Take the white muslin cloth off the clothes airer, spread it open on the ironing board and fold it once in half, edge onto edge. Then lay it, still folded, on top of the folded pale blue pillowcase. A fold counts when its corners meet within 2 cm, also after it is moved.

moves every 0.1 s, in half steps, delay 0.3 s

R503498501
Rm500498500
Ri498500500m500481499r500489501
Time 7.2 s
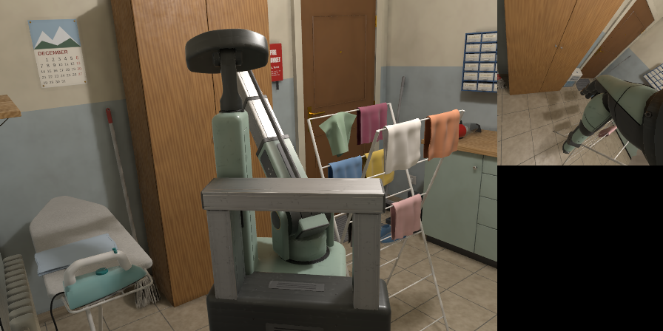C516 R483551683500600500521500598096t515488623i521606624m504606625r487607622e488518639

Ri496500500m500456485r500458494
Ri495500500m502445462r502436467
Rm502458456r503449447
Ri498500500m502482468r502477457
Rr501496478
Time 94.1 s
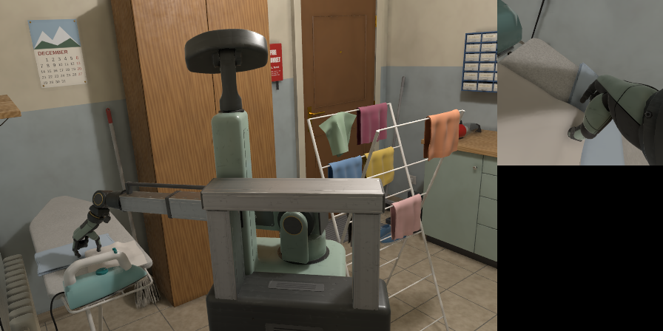C516 R327687615501599516407507463039t514510624i515584625m506543574r490541566e374633610

R508504504t501511500i501490500m500500498r500500498
R508502504t501503500i500497500m500500501r500499500
R511502505t501505500i500497500m500500501r500500501
R511500505t501502500i500499500r500500501
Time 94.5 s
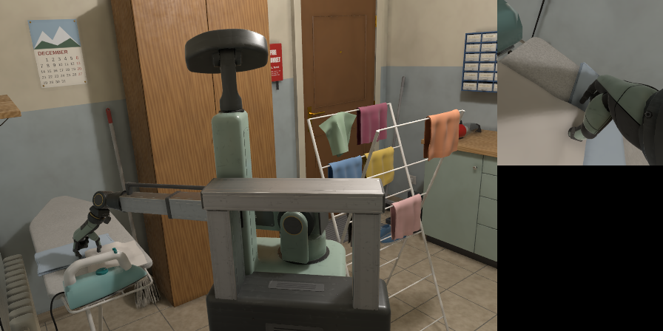C516 R327687615501599516407507463037t514510624i515581625m506543574r490541566e374634610

R511500505t502507500i501492500m500500498r500500499
R511500505t502514499i501485498m500500497r500500497
R511500505t502521496i502479495m500500497
R511502505t503522496i502481495m500500497r500500497
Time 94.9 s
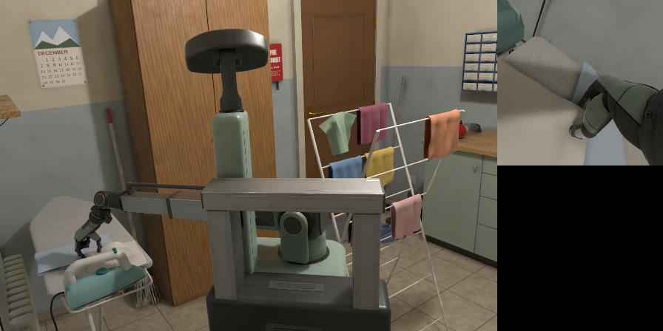C516 R328687615501599516407507463030t514515624i515576625m506543574r490540566e375634611

R508502504t503520495i502486496m500500497r500500497
R509502503t502516497i501491498m500500497
R509502503t503515496i501492498m500500497r500500497
R509502503t503515496i501491497m500500497
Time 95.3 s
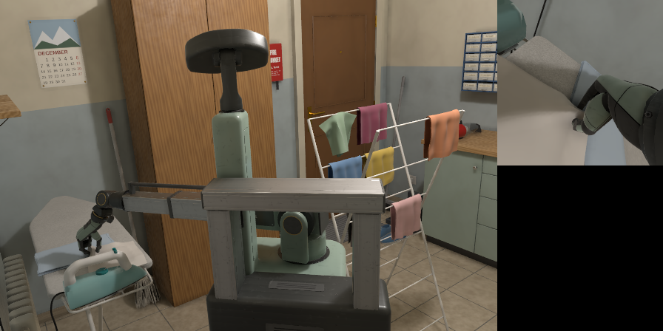C516 R330687616501599516407507463007t514528622i517556621m507543570r490540562e376634611

R511502505t503516496i502489497m500500497r500501497
R511502505m500500497
R511502505t503516495i502488496r500501498
R512504504t503517495i502487496m500501498r500501498
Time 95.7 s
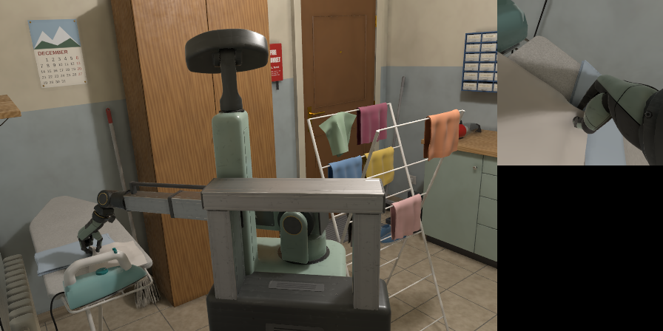C516 R331687616501599516407507463003t514532622i517555622m507543567r490540559e377634612

R512504504
Rm500501499r500501499
Rt502519494i501487495m500501499
Ri501487495r500501500
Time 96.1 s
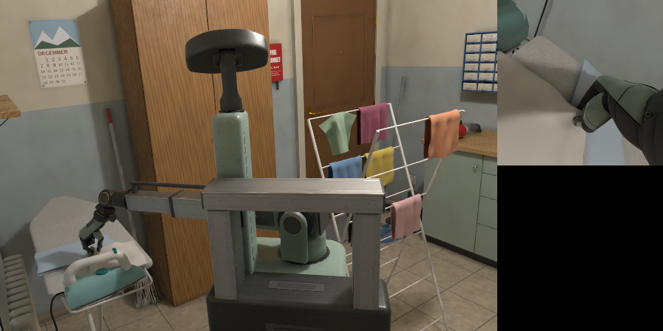C516 R332687617501599516407507463001t515533623i518553622m507544564r490542556e378633612

hold
Rt502520493i501486494
hold
hold
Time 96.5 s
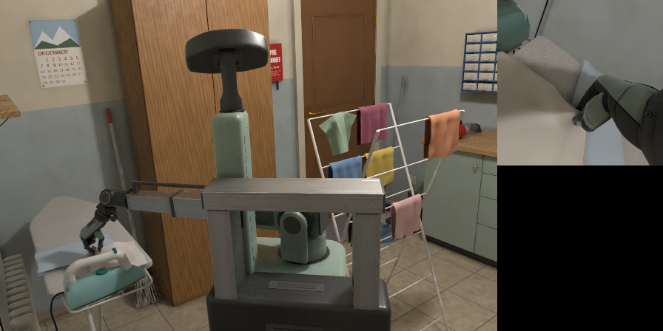C516 R333687617501599516407507463001t515533624i519553623m507545563r490543556e379633612

hold
hold
R498494504
R491482508499500503500
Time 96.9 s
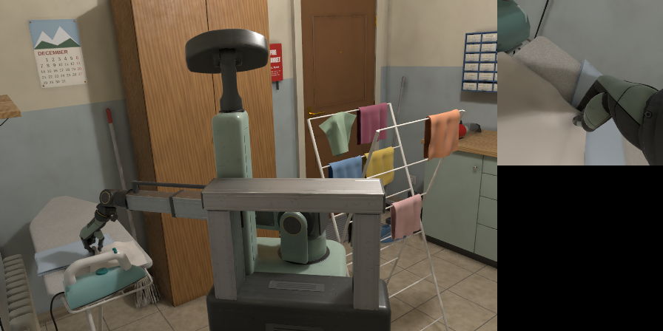C516 R333687617501599516407507463001t514533624i517553623m507545562r490543556e379633612

R478474517495500511500
R466472528491498518500i503485494
R453478537489498527500
R440488543490500531500
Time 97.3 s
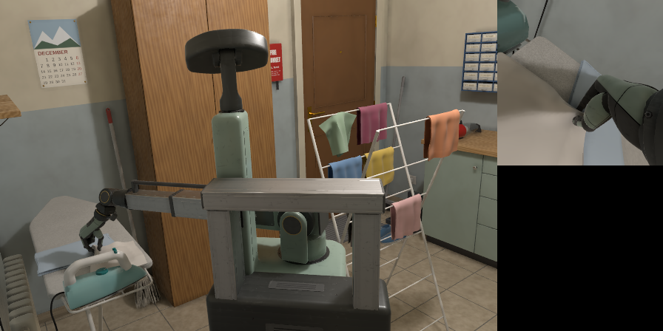C516 R332685618501599515407506463002t514533624i517553623m507545562r490543556e379632613

R432494546495500535500t501521493i499484493
R428498547500500536500
R429498548508502536500t502520493i500483492
R429498548510502537500t504520493i503482492
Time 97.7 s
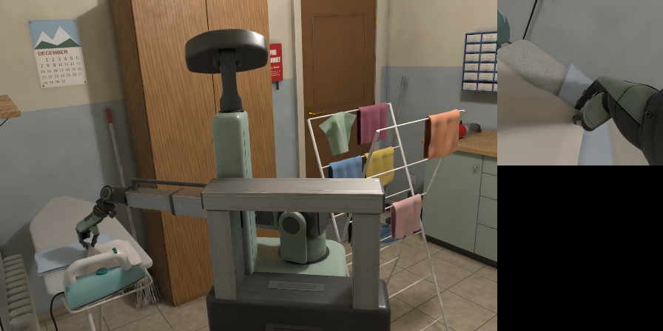C516 R323683623487599510408492463001t516534624i521553624m507545562r490543556e377633619

R429500546513502537500
R431502545515502536500
R439504539513502533500t504520493i503481492
R449504532511502527500
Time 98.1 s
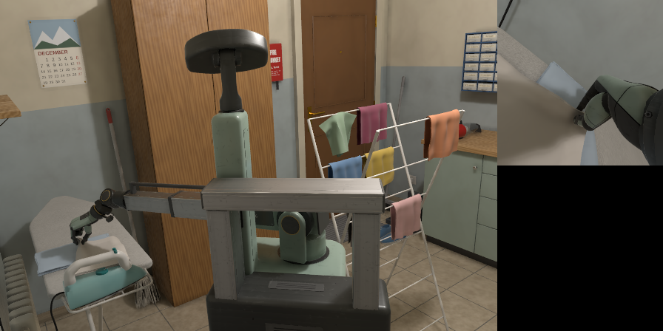C516 R311682630469594513411475463000t513535624i517554625m507545562r490543556e373638625

R459508528509502523500
R465510524508502519500t505521492i504480491
R477508516505502514500
hold
